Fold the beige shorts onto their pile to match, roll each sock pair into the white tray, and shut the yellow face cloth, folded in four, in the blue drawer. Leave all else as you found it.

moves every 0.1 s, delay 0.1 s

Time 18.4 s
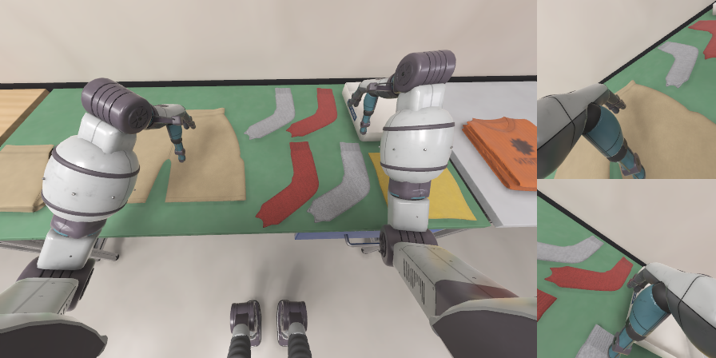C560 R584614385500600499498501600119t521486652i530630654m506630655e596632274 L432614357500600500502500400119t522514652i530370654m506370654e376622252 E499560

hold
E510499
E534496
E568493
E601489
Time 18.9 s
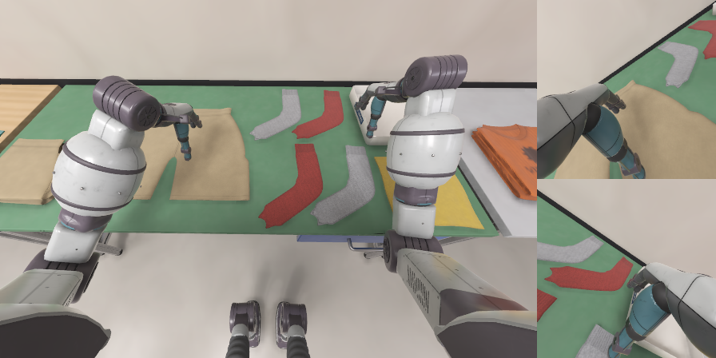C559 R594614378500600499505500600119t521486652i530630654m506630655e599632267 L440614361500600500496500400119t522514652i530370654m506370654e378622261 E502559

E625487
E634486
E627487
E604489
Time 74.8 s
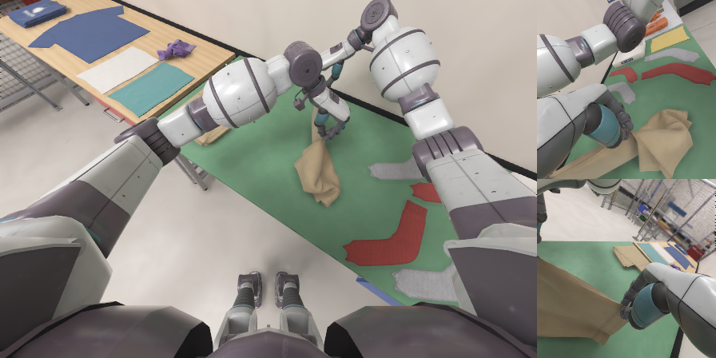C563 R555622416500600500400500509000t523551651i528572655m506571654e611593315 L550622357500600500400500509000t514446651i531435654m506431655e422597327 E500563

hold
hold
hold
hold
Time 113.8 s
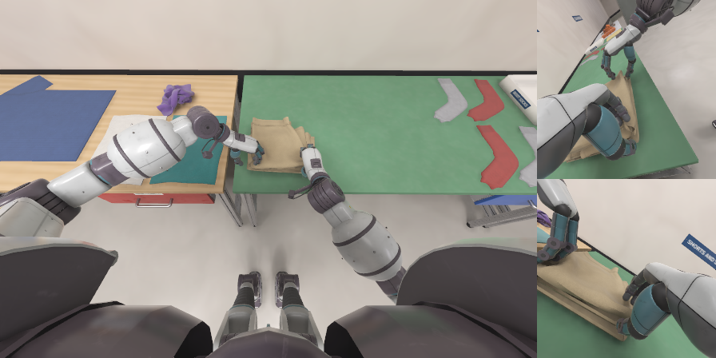C563 R539661352500588547501453588040t522527653i530588654m506589654e609641213 L480660354500600500401500483040t522472653i529412654m506412654e365602284 E500563

R500491494498500500500 L499488500
R501482490495500500500 L498477500
R501476488493500500500e513495513 L497470500
R502474489492500500500t500498500i500502500m500502500e513495517 L496470500t500502500i500498500m500497500
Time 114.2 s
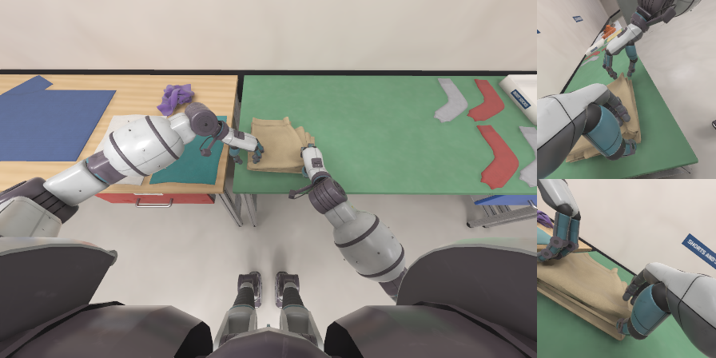C563 R539657350500590544501456590040t522528653i530588654m506589654e610640213 L479655354500600500401500483040t522472653i529412654m506412655e364600284 E500563

R502474493492500500500e509497521 L495473501499498500500
R503474498492500500500i500502500e506498526 L493476502499495500500t500502500i500498500
R506477503491500500500 L491479503499493500500
R509477508492500500500 L488479505500492500500
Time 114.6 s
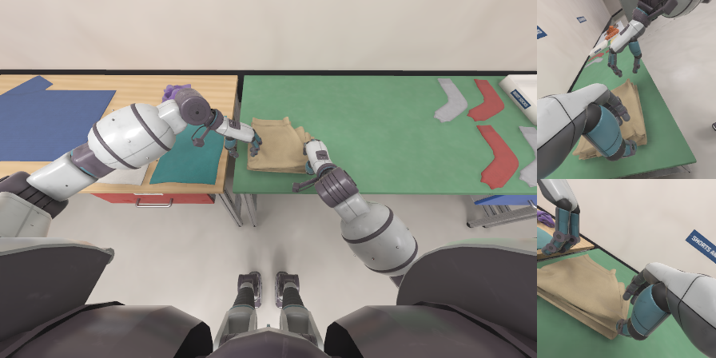C563 R540647346500594535501465594044t522526653i530590654m506590654e614639221 L477643354500600500402500480044t521474653i530410654m506409655e361595285 E500563

R513477514492500500500 L486480507500491500500
R517477519492500500500 L484481509500491500500
R522478525492500500500 L482483511500491500500
R525480531492500499500 L481484513500491500500
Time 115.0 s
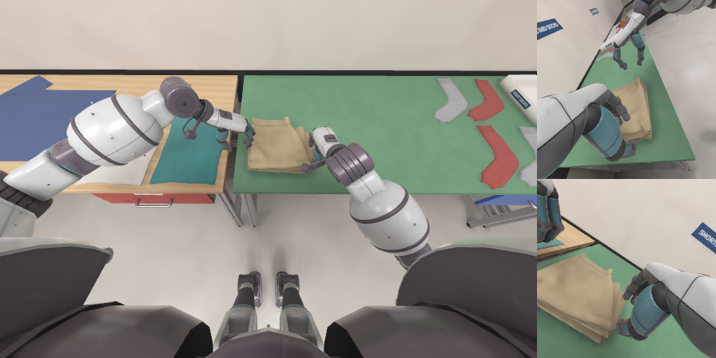C563 R545637351500597524501476597044t522526653i530591654m506591654e617637235 L471635357500600500405500468045t521474653i530410654m506409655e357591283 E500563

R528482537492500500500 L478487515500491500500
R530484541493500500500 L477488516500492500500e490486495
R532486545493500500500 L476491517500492500500
R533488547493500500500 L476492517500492500500
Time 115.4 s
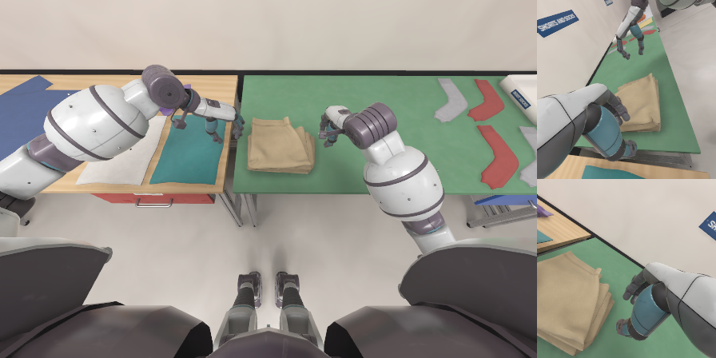C563 R556630365500599513500487599044t522526653i530591654m506591654e621631252 L463629363500600500410500456045t521474653i530410654m506409655e353586281 E500563

R532492548494500500500 L477496516500493500500
R530494548495501500500 L478497516500494500500
R528496545496501500500 L480498515500494500500
R524498539497500500500 L483499512500495500500
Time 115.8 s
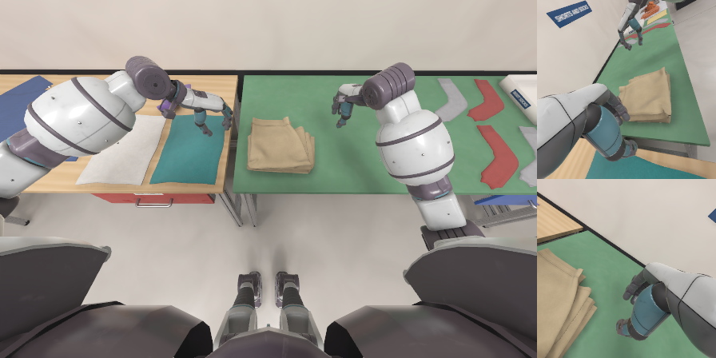C563 R570627384500600503500497600044t522526653i530591654m506591654e623624269 L453626370500600500415500447045t521474653i530410654m506409655e350583279 E500563

R514499523 L489499507
R505500508
hold
hold
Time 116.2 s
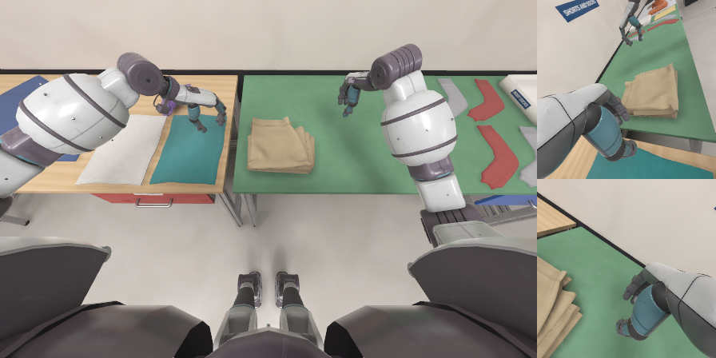C563 R576626395500600499500501600044t522526653i530591654m506591654e622621276 L448626373500600499417500444045t521474653i530410654m506409655e350582278 E500563

hold
hold
R500501501 L500501501
hold
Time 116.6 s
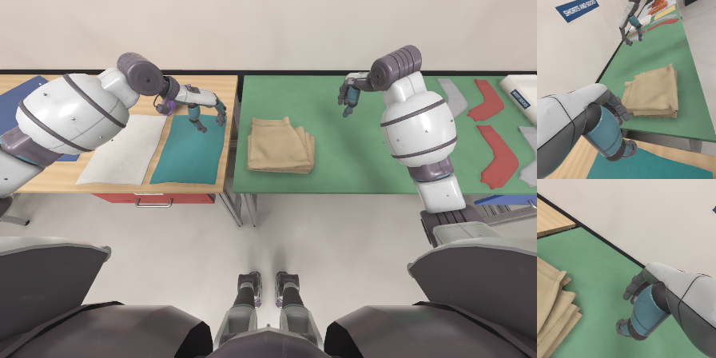C563 R576626395500600500500500600044t522526653i530591654m506591654e622621276 L448626373500600500417500444045t521474653i530410654m506409655e349582278 E500563

L501501500
R500500500
hold
hold
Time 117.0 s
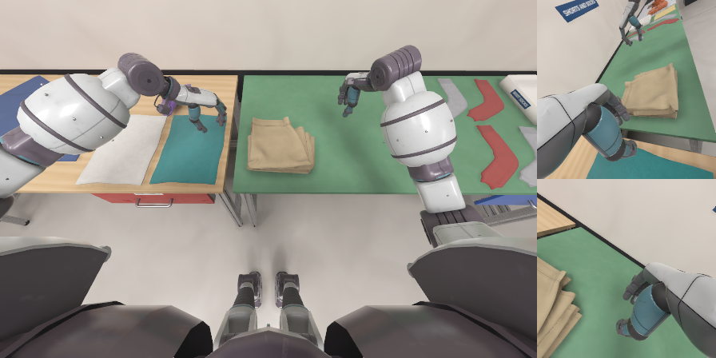C563 R576626395500600500500500600044t522526653i530591654m506591654e622621276 L449626373500600500417500444045t521474653i530410654m506409655e350582278 E500563

hold
B500499500
B500498500
B499496501
B499495501
B499494501
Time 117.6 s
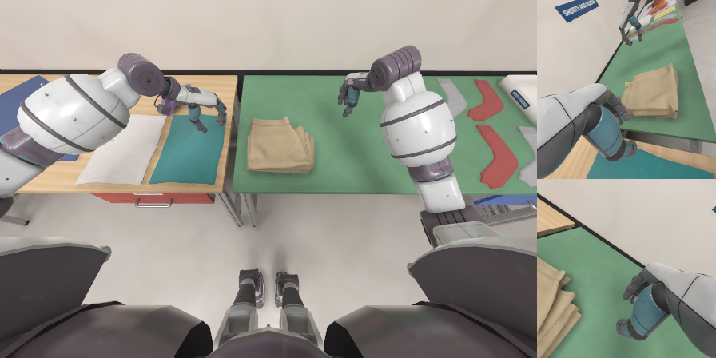C563 R576626395500600500500500600044t522526653i530591654m506591654e622621276 L449626373500600500417500444045t521474653i530410654m506409655e350582278 E500563

B500494501
B499492502
B499491502
L500500500 B499490502
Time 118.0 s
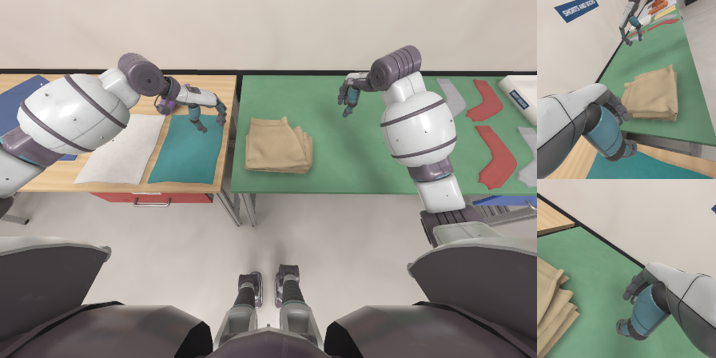C563 R576626395500600500500500600044t522526653i530591654m506591654e622621276 L449626373500600500417500444045t521474653i530410654m506409655e350582278 E500563

B499489502
B498488503
B498486503
B498485503
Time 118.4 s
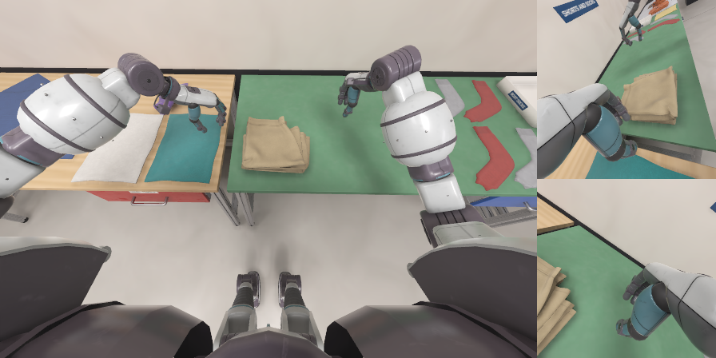C563 R576626395500600500500500600044t522526653i530591654m506591654e622621276 L448626373500600500417500444045t521474653i530410654m506409655e350582278 E500563

B498484503
B498484504
B498483504
B498481504
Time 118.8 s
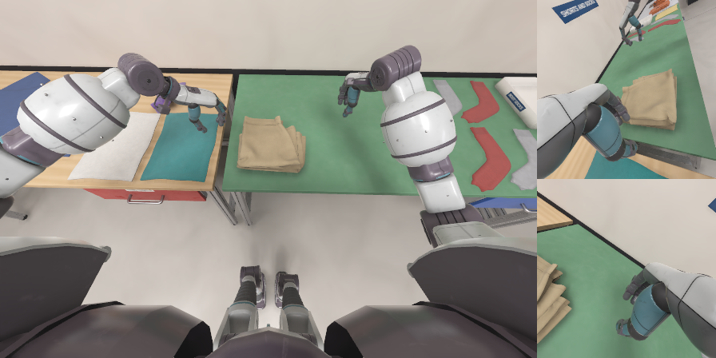C563 R576626395500600500500500600044t522526653i530591654m506591654e622621276 L448626373500600500417500444045t521474653i530410654m506409655e350582278 E500563

B498480504
B497479505
B497478505
B497477505
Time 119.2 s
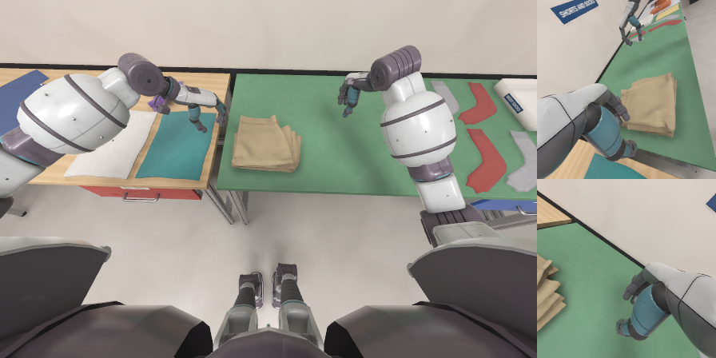C563 R576626395500600500500500600044t522526653i530591654m506591654e622621276 L448626373500600500417500444045t521474653i530410654m506409655e350582278 E500563

B497476505
B497475505
B497474505
B497474506
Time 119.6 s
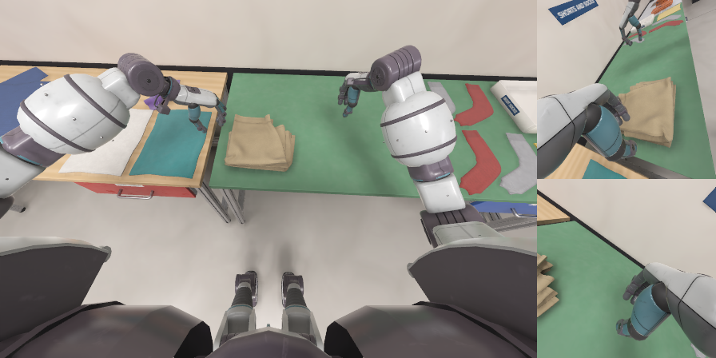C563 R576626395500600500500500600044t522526653i530591654m506591654e622621276 L449626373500600500417500444045t521474653i530410654m506409655e350582278 E500563

B497473506
B497472506
B497470506
B496469507
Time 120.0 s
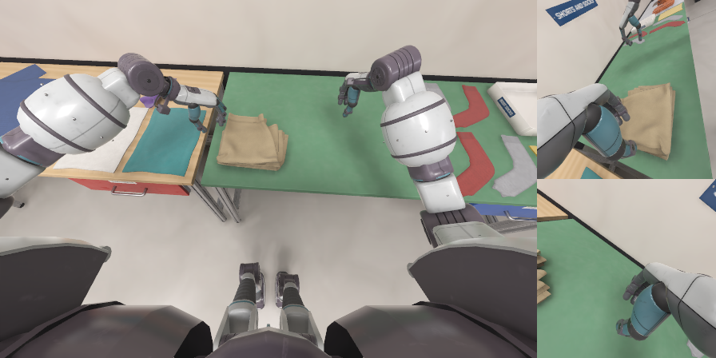C563 R576626395500600500500500600044t522526653i530591654m506591654e622621276 L449626373500600500417500444045t521474653i530410654m506409655e350582278 E500563

B496469507
B496469507
B496468507
B496467507
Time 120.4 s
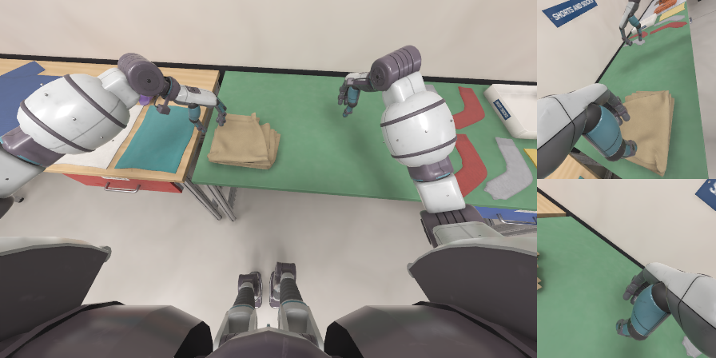C563 R576626395500600500500500600044t522526653i530591654m506591654e622621276 L448626373500600500417500444045t521474653i530410654m506409655e349582278 E500563

B496466507
B496465507
B496464507
B496463508
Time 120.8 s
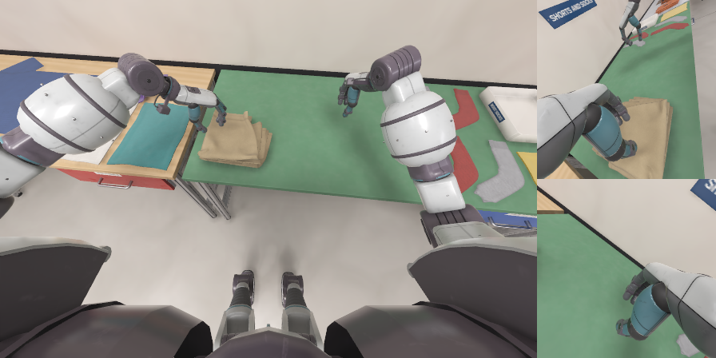C563 R576626395500600500500500600044t522526653i530591654m506591654e622621276 L448626373500600500417500444045t521474653i530410654m506409655e350582278 E500563

B496463508
B495463508
B495462508
B495462508
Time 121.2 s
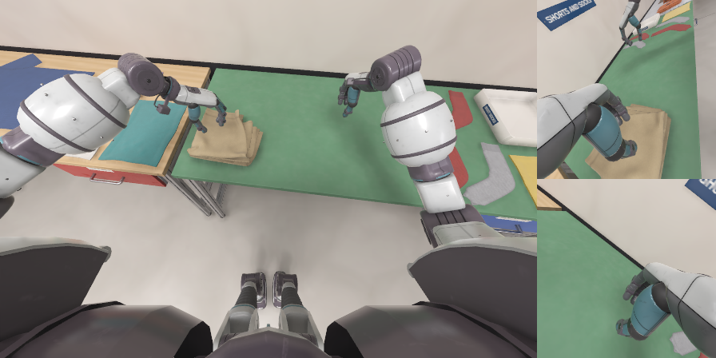C563 R576626395500600500500500600044t522526653i530591654m506591654e622621276 L448626373500600500417500444045t521474653i530410654m506409655e350582278 E500563

B496461508
B496460508
B495460509
B495460509
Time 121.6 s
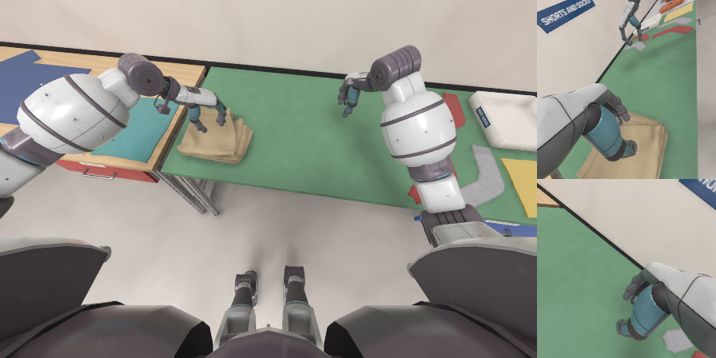C563 R576626395500600500500500600044t522526653i530591654m506591654e622621276 L449626374500600500417500444045t521474653i530410654m506409655e350582278 E500563

B495459509
B495458509
B495458509
B495458509
